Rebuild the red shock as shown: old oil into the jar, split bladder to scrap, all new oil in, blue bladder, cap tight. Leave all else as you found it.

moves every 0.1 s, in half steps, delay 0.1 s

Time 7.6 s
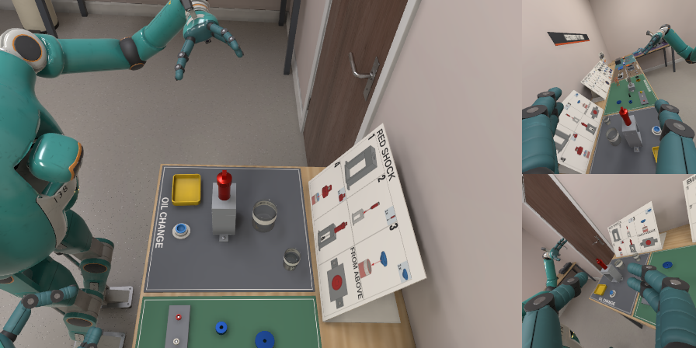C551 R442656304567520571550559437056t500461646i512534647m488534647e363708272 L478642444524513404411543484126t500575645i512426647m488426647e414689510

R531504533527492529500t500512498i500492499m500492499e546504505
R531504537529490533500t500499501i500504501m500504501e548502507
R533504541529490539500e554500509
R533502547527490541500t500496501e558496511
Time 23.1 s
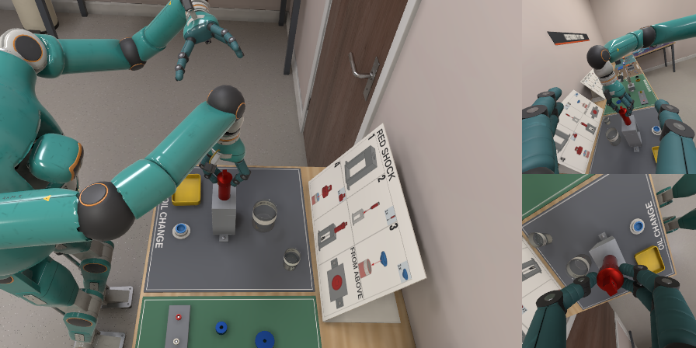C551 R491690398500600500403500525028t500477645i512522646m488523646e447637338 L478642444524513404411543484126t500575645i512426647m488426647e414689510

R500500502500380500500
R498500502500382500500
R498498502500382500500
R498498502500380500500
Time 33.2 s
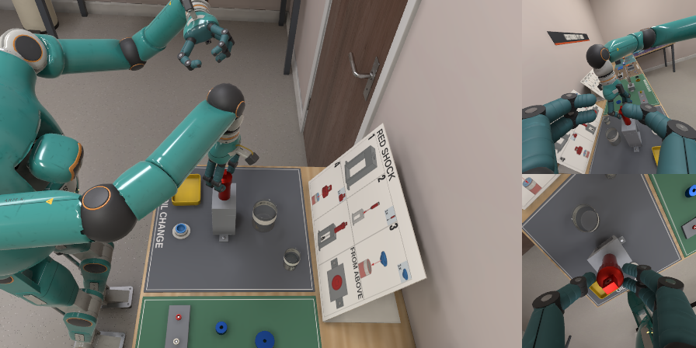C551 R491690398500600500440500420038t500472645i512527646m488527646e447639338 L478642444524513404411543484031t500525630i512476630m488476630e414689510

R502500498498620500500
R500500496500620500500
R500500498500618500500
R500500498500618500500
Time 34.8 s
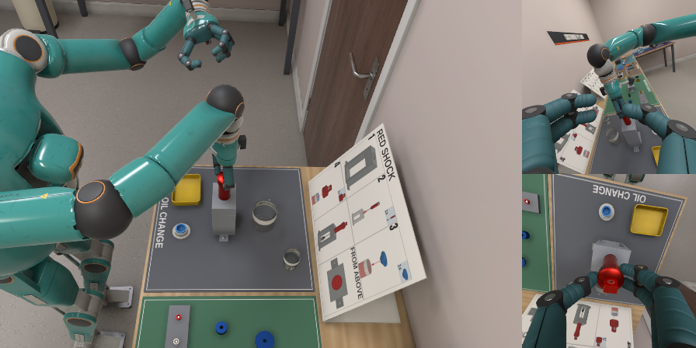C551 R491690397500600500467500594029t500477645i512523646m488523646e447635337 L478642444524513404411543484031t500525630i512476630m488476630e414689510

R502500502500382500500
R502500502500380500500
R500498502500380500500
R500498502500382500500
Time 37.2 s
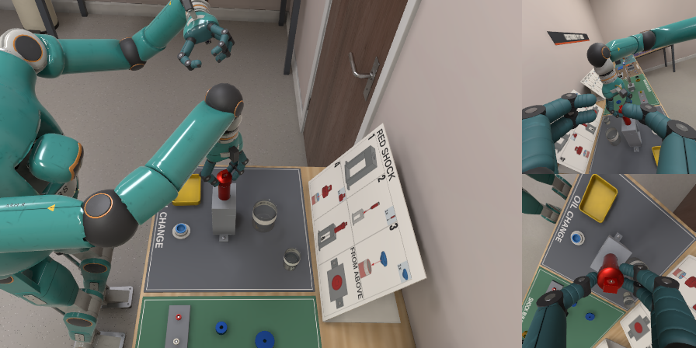C551 R490689397500600500576500565028t500477645i512522646m488523646e448642337 L478642444524513404411543484031t500525630i512476630m488476630e414689510

R500486500500498500500
R500488500
hold
hold
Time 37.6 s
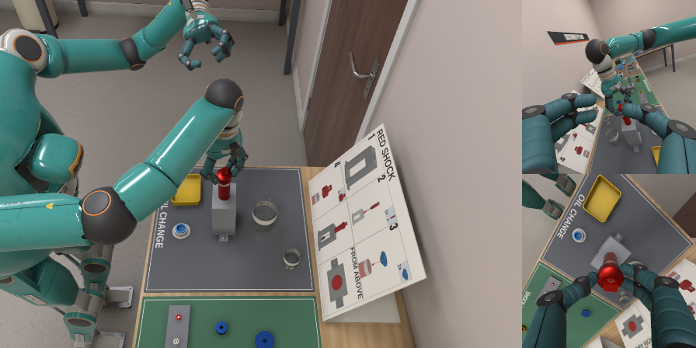C551 R490686397500600500574500568028t500477645i512522646m488523646e447640337 L478642444524513404411543484031t500525630i512476630m488476630e414689510

R500500500
hold
hold
R500496500 L502500492502498508500
R500494494500504500500 L506498480506496520500
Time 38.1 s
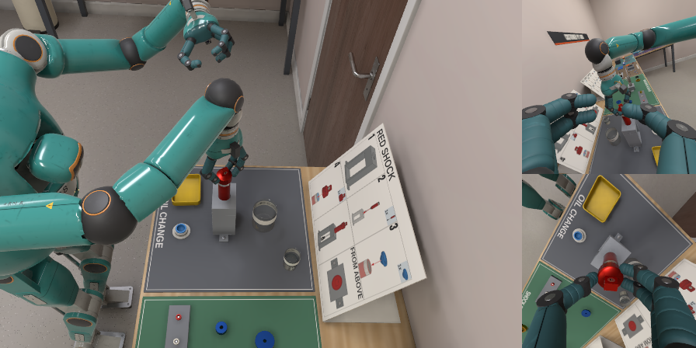C551 R490686397500600500574500567028t500477645i512522646m488523646e447640337 L478642444524513404411543484031t500525630i512476630m488476630e414689510

R499502476500516500500 L511496464509492536500
R495516454500530500500 L513498450513488550500
R494538430500546500500 L515498442515484558500
R492560410500560502500 L517498440515480560500
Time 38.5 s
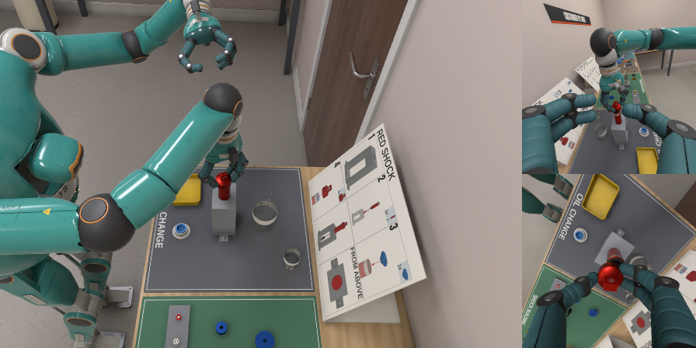C551 R490686393500600500581499558028t500477645i512522646m488523646e447640332 L480642437524525406404520481031t500525630i512476630m488476630e417681511

R492580398498568502500 L519498438515476560500
R492586400498570502500 L521498436517474560500
R490578422498570500500 L517492440517472558500
R485592444498568502500i500487496 L515496440517468556500
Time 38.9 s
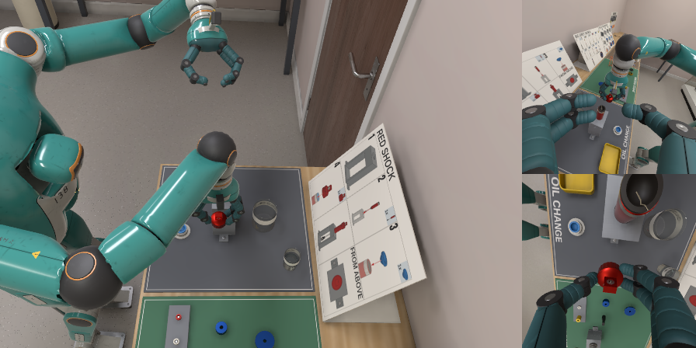C551 R488701373500600500599500514028t500477645i512522646m488522646e444648312 L484642424522546414409479465031t500525630i512476630m488476630e426666507

R483600466500562500500 L517498440517464554500
R486602478500554500500 L519496438517462552500
R490594488500536500500 L519498438519460550500
R494578496500520500500 L517498440519458548500
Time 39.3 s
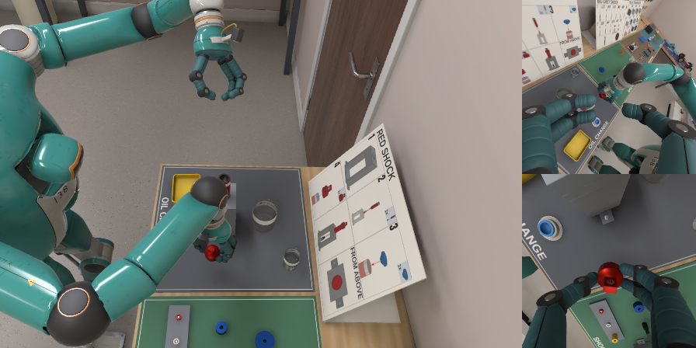C551 R485722364500600500595500468028t500477645i512522646m488522646e441658304 L488642411519565426435452441031t500525630i512476630m488476630e435651495

R496558500 L513506448519456544500
R500542500 L511518458519454542500
R500526500 L509536474519450540500
R500514500 L504550486521448536500
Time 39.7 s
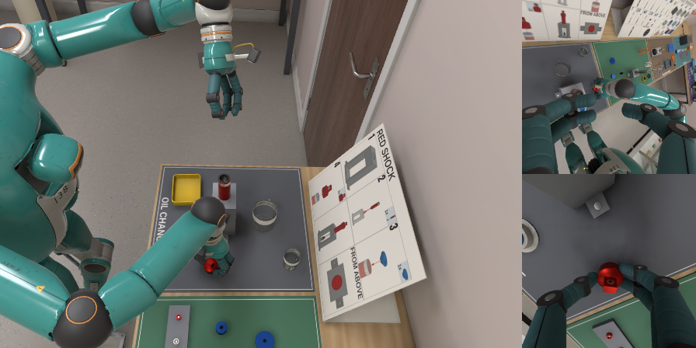C551 R484735363500600500592500460028t500477645i512522646m488522646e440665304 L491644400515580442477446419031t500525630i512476630m488476630e441639479

L502558494521446534500
Rt500511496i500490496m500492498 L500560498523446531500
Rt500504499i500497499m500497500 L500560498523444529500
Rt500499500i500501500m500501500 L502560496523442527500
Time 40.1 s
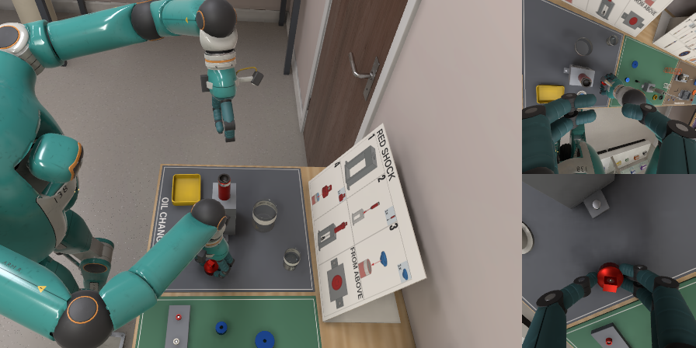C551 R484737363500600500592500460028t500477645i512522646m488522646e440666304 L492656399511592462524460412031t500525630i512476630m488476630e442636472

Rt500498500i500502500m500502500 L502562496524442523500
Rt500497500i500503500m500503500 L502560498526442519500
Rt500496500i500504500m500504500 L500560498526444517500
Rt500492500i500509500m500508500 L500560496526446513500
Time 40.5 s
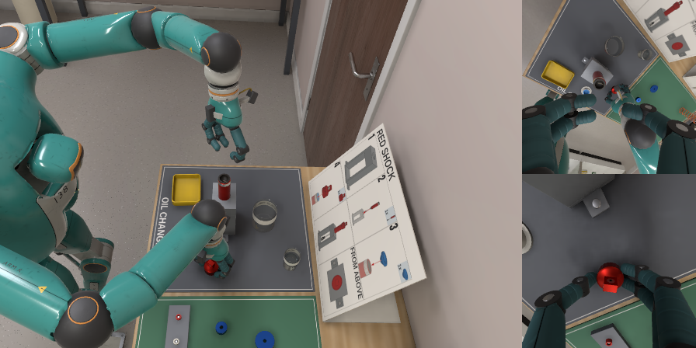C551 R484737363500600500592500460034t500474645i512525646m488525646e440666304 L492672399505599485570486430031t500525630i512476630m488476630e444637461

Rm500506500 L500556498520456508500
L500546498514468506500
L500534500508484504500
Ri500501500 L500522500
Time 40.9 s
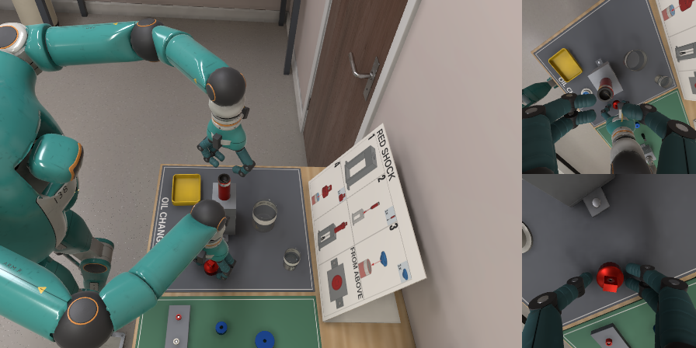C551 R484737363500600500592500460047t500467645i512532647m488531646e440666304 L492682398501600499587499451031t500525630i512476630m488476630e445640455

Ri500499500 L500510500500500500500
hold
hold
L500500500
hold
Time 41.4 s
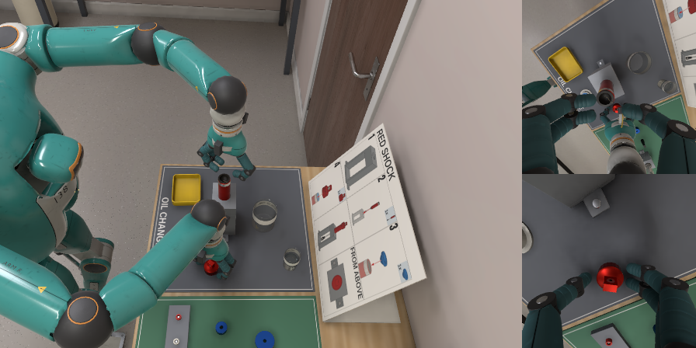C551 R484737363500600500592500460048t500467645i512532647m488532646e440666304 L492685398500600500588500453031t500525630i512476630m488476630e445641455

hold
L496512500
L494522500
L494530500
L494532500
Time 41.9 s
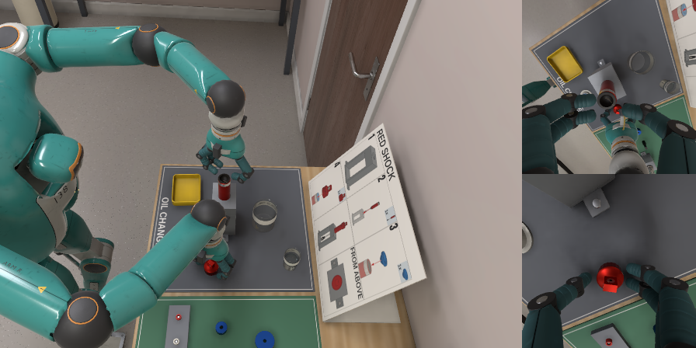C551 R484737363500600500592500460048t500467645i512532647m488532646e440666304 L491688398500600500588500453031t500525630i512476630m488476630e445642456

L496524500
L498512500
L500504502
hold
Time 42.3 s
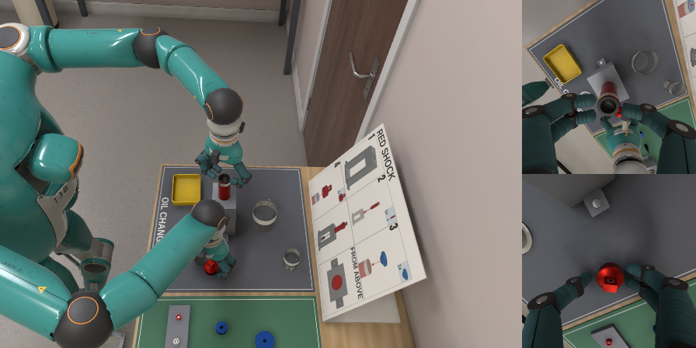C551 R484737363500600500592500460048t500467645i512532647m488532646e440666304 L490692399500600500588500453031t500525630i512476630m488476630e445645457

hold
Lt500495500i500504500m500504500
Lt500488500i500512500m500512500
Lt500498499i500501500m500501500
Lt500502500i500502500m500502500
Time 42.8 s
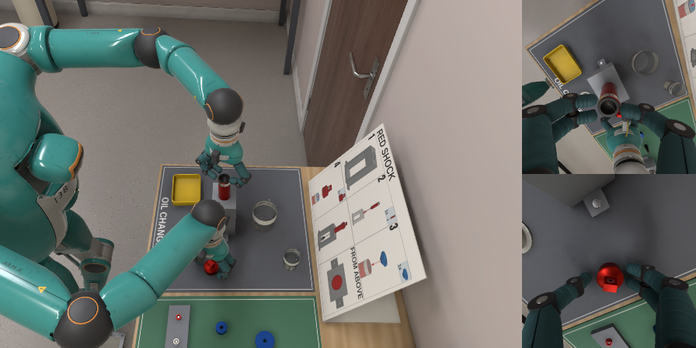C551 R484737363500600500592500460048t500467645i512532647m488532646e440666304 L490692399500600500588500453024t500521630i512480631m488480631e445645457

Lt500502499i500501499m500501499
Lt500500499i500503499m500503499
hold
Lt500496500i500503500m500503500
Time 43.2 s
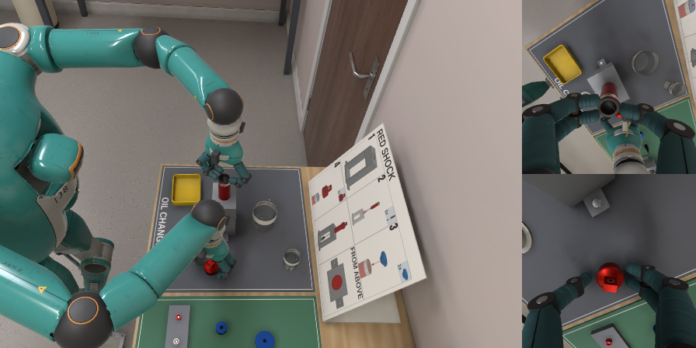C551 R484737363500600500592500460048t500467645i512532647m488532646e440666304 L490692399500600500588500453023t500521629i512482630m488481631e445645457

Lt500500501i500504500m500500501
Lt500499500i500500501m500501500
Lt500498499i500501499m500502499
Lm500501499
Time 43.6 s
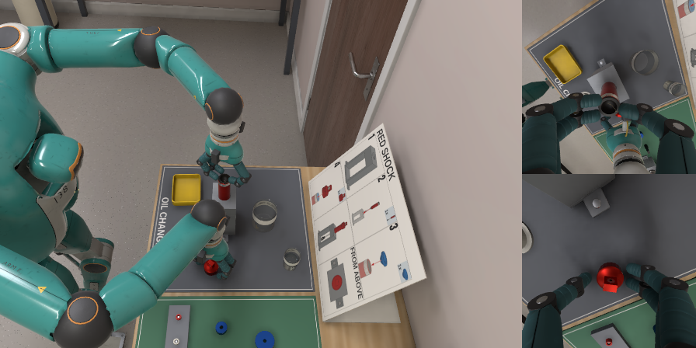C551 R484737363500600500592500460048t500467645i512532647m488532646e440666304 L490692399500600500588500453021t500521630i512483631m488482631e445645457

Lt500497499i500502499m500502499
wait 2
R500484500 L500500500
R500466498502500498500 L500498500
R498442488508502492500 L500490500
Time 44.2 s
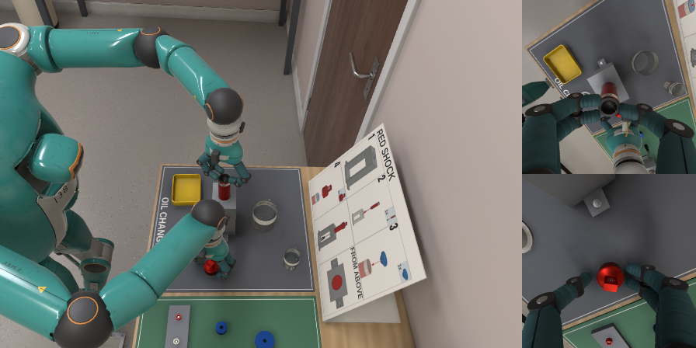C551 R484736363500600500592500460048t500467645i512532647m488532646e440665304 L490692399500600500588500453021t500520629i512483631m488482631e445645457

R495428474518504486500t500499500i500501500m500501500 L498484502500502500500
R493426454533508477500 L486486510500510500500
R487434440543510467500 L471496523500520500500e499510540
R485438438551512463500 L451518541500534500500
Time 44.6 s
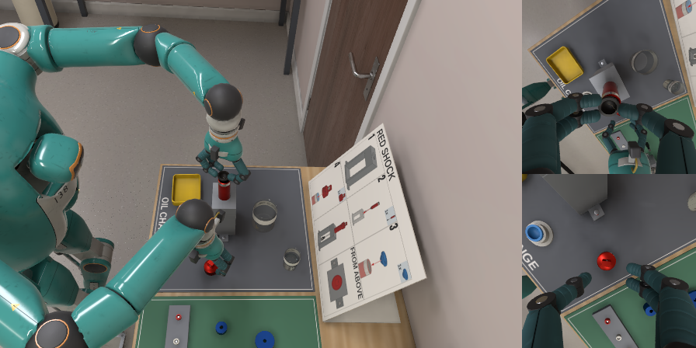C551 R483722358511598514590496457049t500466645i512533646m488532646e433659290 L489690400500600500586500450021t500520629i512483631m488482631e445644459

R485442448555512463500 L437538555500548500500
R486452482557510461500 L435558557500554502500
R488466518557508461500e417498450 L441574553500556502500
R489482548553508467500e451522473 L447600547502556506500
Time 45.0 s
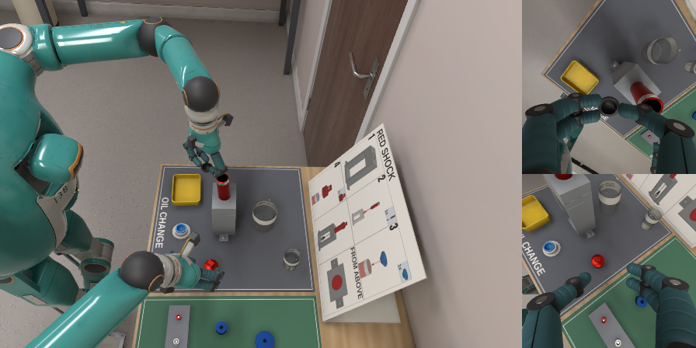C551 R480708350543575551583490445050t500466645i512533646m488532646e404656264 L475698411501600500562499422021t500520629i512483631m488482631e442653479

R490484568551506469500 L459584537500552502500
R488486580553504469500 L461580533500548500500
R484490586557504469500 L461582533502548502500
R490490584555504469500 L467570527502542502500
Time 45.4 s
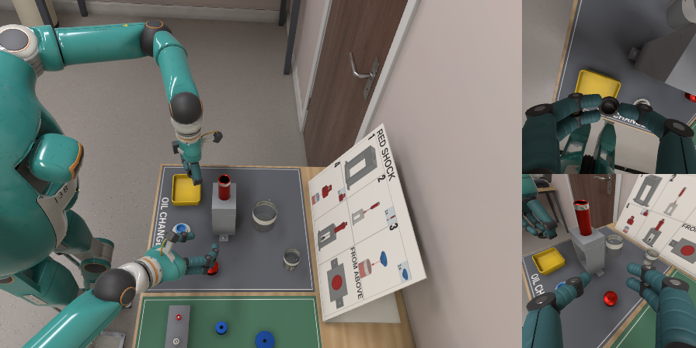C551 R478704363557544569579493440050t500466645i512533646m488532646e400668263 L467715419501600500532499405020t500520629i512483631m488482631e439660488

R500492578551504471500e456702583 L478552520500530502500
R512498570539504477500e470662595 L486530512498516500500
R523506561522504486500e492606588 L494512506500506500500
R525504549510502494500e511558566
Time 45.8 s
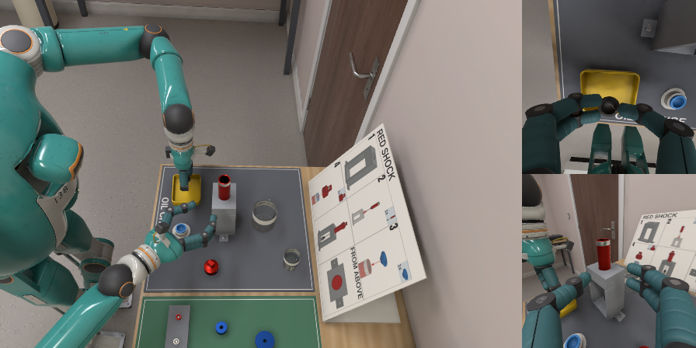C551 R478701380563505577578499437050t500466645i512533646m488532646e393707278 L462727423500600500509500400020t500520629i512483631m488482631e436666493

R519506532
R512506516
R506502506
R502502502
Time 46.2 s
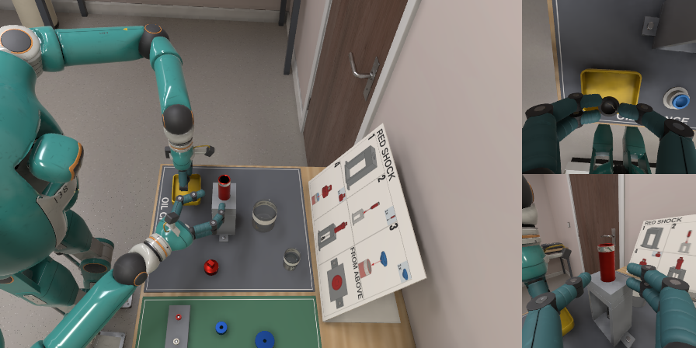C551 R482702388564500577577500436050t500466645i512533646m488532646e396714288 L462727423500600500509500400020t500520629i512483631m488482631e435666493

hold
hold
hold
R508498512t500502500i500498500m500499500
R517496524t500510499i500492499m500493500
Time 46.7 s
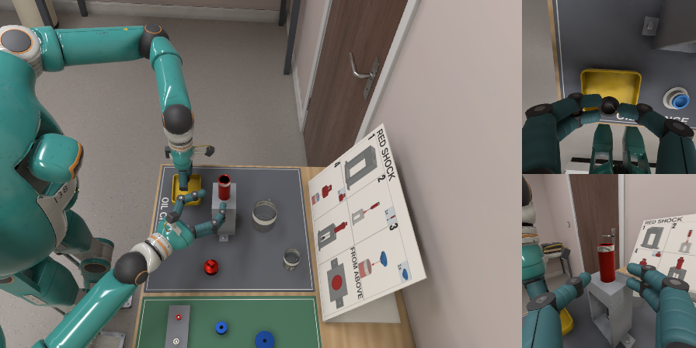C551 R482702388564500577577500436050t500466645i512533646m488532646e396715288 L462727423500600500509500400020t500520629i512483631m488482631e435666493

R523494537t500504500i500495500m500496500
R527494539t500504500
R521496528t500512497i500490498m500490498
R512498514t500499501i500500501m500500501
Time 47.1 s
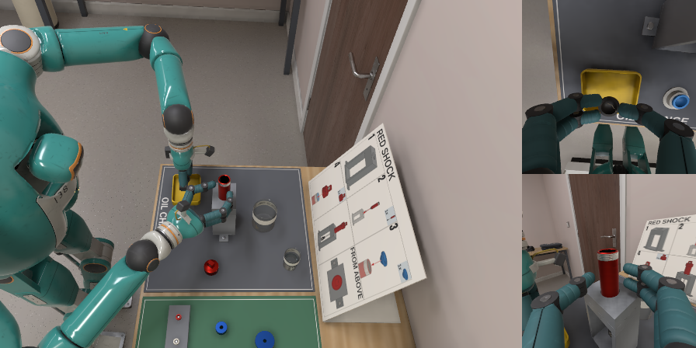C551 R488701396564500577577500436039t500472645i512528646m488528646e401717295 L462727423500600500509500400020t500520629i512483631m488482631e435666493

R504500506m500501501
Ri500505501
R500500500
Rt500504500i500495500m500496500
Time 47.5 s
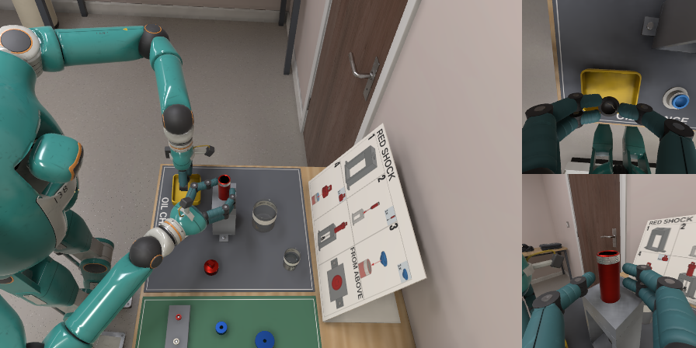C551 R488701397564500577577500436039t500471646i512528647m488527647e403717297 L462727423500600500509500400020t500520629i512483631m488482631e435666493

Rt500512500i500488500m500488500
Rt500512500i500488500m500488500
Rt500503499i500497499m500497499
Rt500510496i500493497m500493497
Rt500520491i500485494m500486494
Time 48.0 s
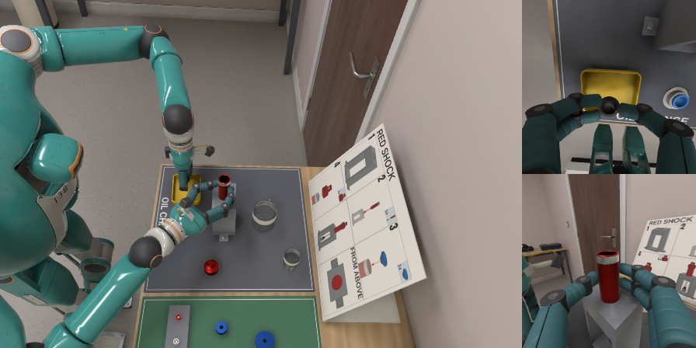C551 R488700397564500577577500436026t500478647i512521648m488521648e403717297 L462727423500600500509500400020t500520629i512483631m488482631e435666493

Rt500526487i500480492m500481492
R500498500t500524488
R500494500t500525488i500479492m500480492
R500486498t500524489
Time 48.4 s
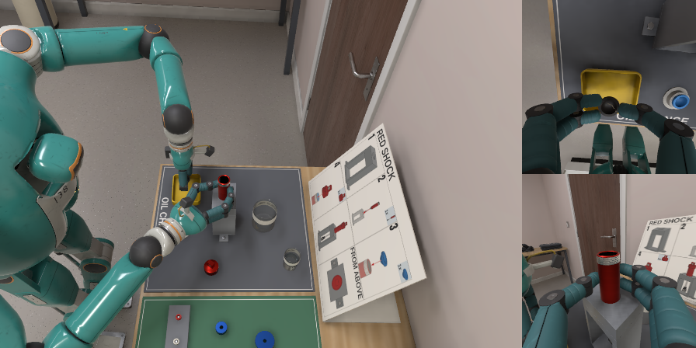C551 R488700397564500577577500436023t500480644i512520646m488520646e403717297 L462727423500600500509500400020t500520629i512483631m488482631e435666493

R500480498
R500476500
R500470500
R500468500
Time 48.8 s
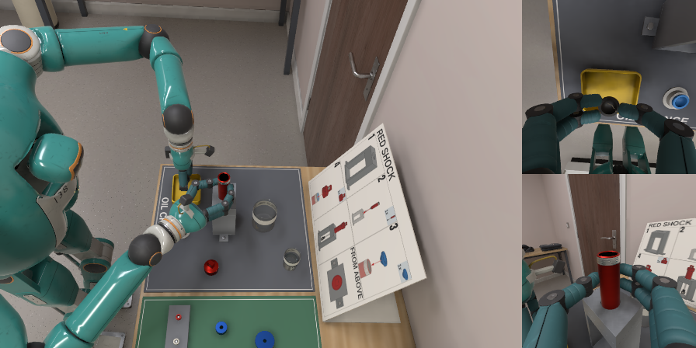C551 R489697397564500577577500436023t500480644i512520646m488520646e404716297 L462727423500600500509500400020t500520629i512483631m488482631e435666493

R500468500
R500472500
R500480500
R500488500
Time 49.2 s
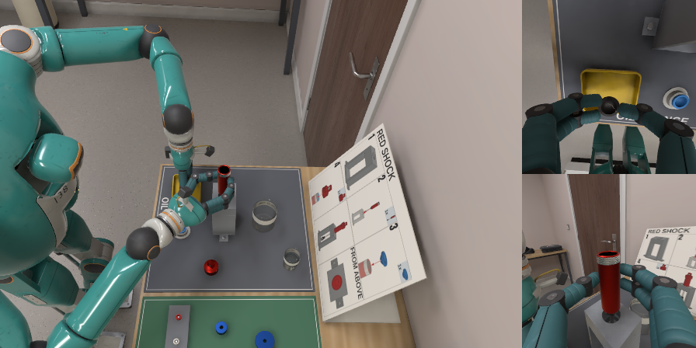C551 R488690397564500577577500436023t500480644i512520646m488520646e406715298 L462727423500600500509500400020t500520629i512483631m488482631e435666493

R500492500
hold
hold
hold
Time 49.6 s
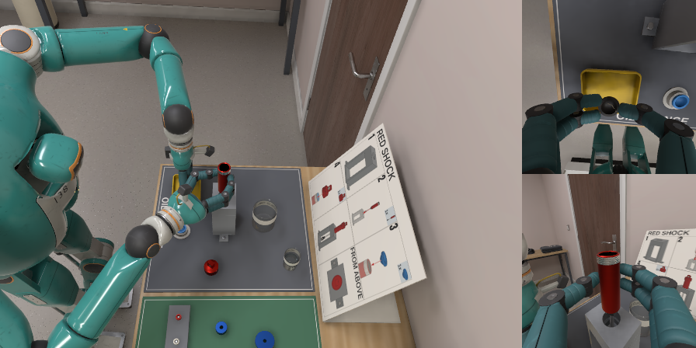C551 R489688397564500577577500436023t500480644i512520646m488520646e407715298 L462727423500600500509500400020t500520629i512483631m488482631e435666493

R500498502
R500494502
R500490502
R500488502
R500488502
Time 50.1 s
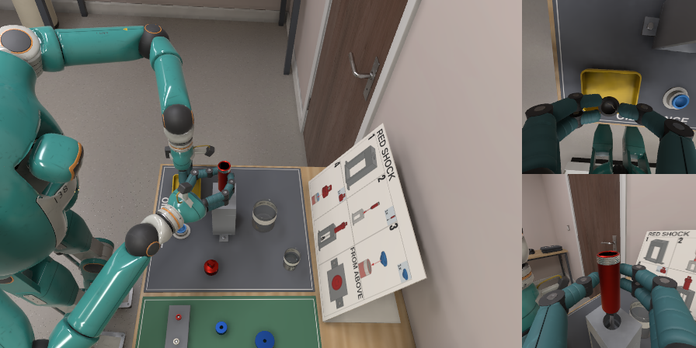C551 R489687398564500577577500436023t500480644i512520646m488520646e407714298 L462727423500600500509500400020t500520629i512483631m488482631e435666493

R500488500
R500488500
R500488500
R500490500
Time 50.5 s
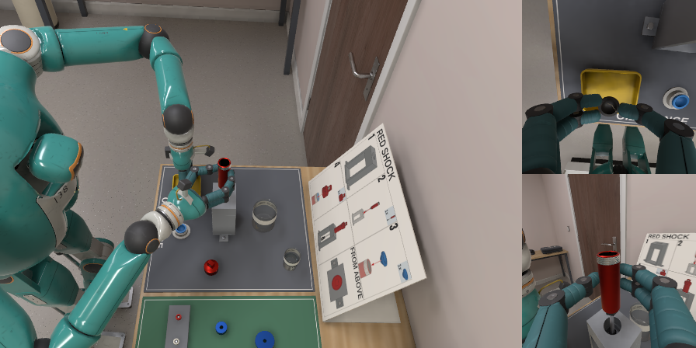C551 R489685398564500577577500436023t500480644i512520646m488520646e408714298 L462727423500600500509500400020t500520629i512483631m488482631e435666493

hold
R500498500
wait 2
R500492500
R500482500
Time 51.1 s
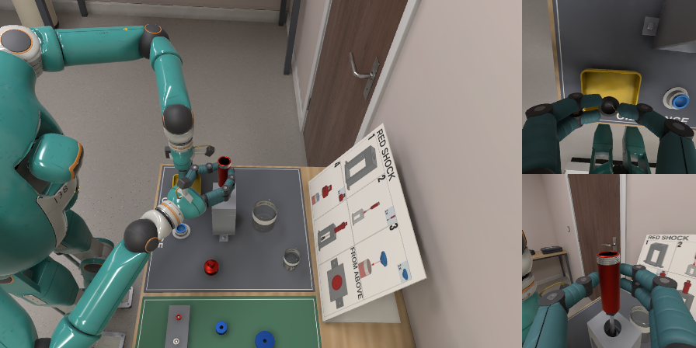C551 R489683398564500577577500436023t500480644i512520646m488520646e409713298 L462727423500600500509500400020t500520629i512483631m488482631e435666493

R500466500
R500452498
R502440496
R510438496496498500500
